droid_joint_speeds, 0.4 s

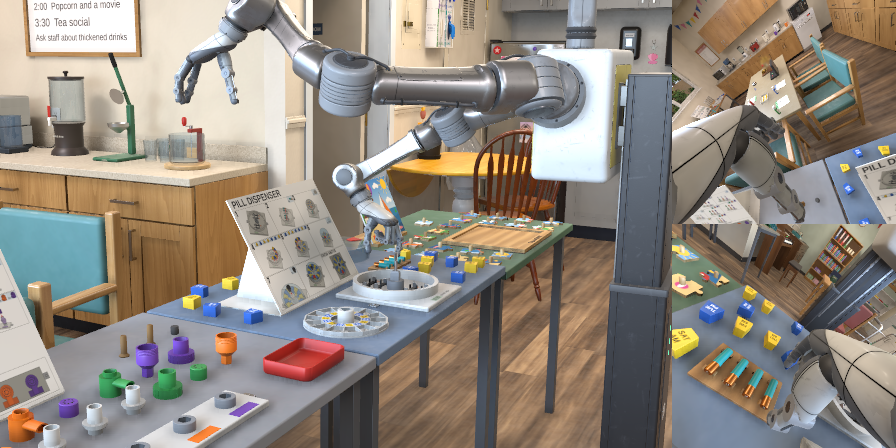R joints 69 28 -101 33 -61 94 15, 616 -217 60, 0 0 -100, -100 2 0, 48, tips 11 7 133, 16 95 135, 6 47 80, -11 43 72. L joints 73 59 -40 84 59 -89 43, 780 379 510, 0 0 -100, -98 -17 0, 104, tips 9 10 133, 25 -112 135, 6 -113 135, -11 -113 131. Torso joints 822. Base. Camera -314 1921 600, 44 -88 -20, -89 -45 0

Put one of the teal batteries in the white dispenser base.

[-0.03, -0.03, 0.00, -0.08, 0.01, 0.01, -0.03, 0.55, 0.000, 0.003, 0.000, 0.000, -0.006, 0.000, 0.000, 0.000, 0.000, 0.000, 0.000, 0.000, 0.00, 0.00, 0.00, 0.00, 0.00, 0.00, 0.00, 0.00, 0.000, 0.000, 0.000, 0.000, 0.000, 0.000, 0.000, 0.000, 0.000, 0.000, 0.000, 0.000, 0.000, 0.000, 0.000, 0.000]
